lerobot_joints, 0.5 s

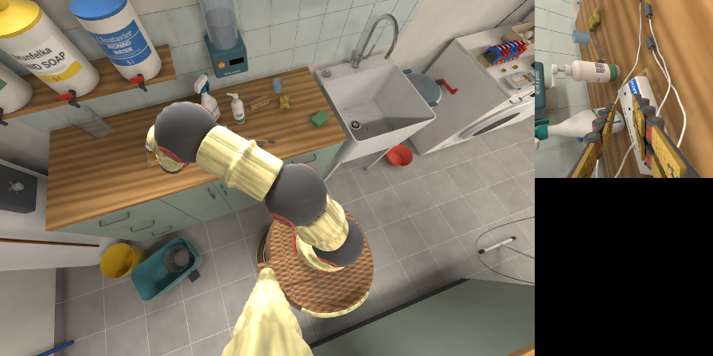R joints -50 39 30 84 -76 55 45, 596 336 140, 67 -44 -60, -60 16 -78, 26. Torso joints 413. Camera 32 188 977, 35 -8 -93, -20 -98 1
{"j1.pos": -50.2, "j2.pos": 38.6, "j3.pos": 30.4, "j4.pos": 83.8, "j5.pos": -76.2, "j6.pos": 54.9, "j7.pos": 45.1, "grip.pos": 20, "t1.pos": 412.5}

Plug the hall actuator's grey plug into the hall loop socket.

{"j1.pos": -46.7, "j2.pos": 37.9, "j3.pos": 30.5, "j4.pos": 82.0, "j5.pos": -66.6, "j6.pos": 55.6, "j7.pos": 56.6, "grip.pos": 20, "t1.pos": 412.5}
